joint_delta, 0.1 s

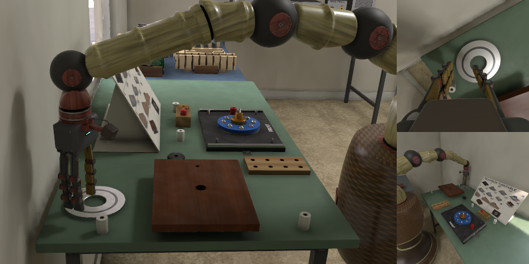R joints -29 65 8 37 -2 71 34, 762 402 55, 0 -3 -100, -7 -100 3, 54. Torso joints 181. Base. Camera 302 1187 577, 23 -89 -38, -96 -27 4

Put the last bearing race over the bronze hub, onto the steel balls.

R501495503505500496500500 B500500500
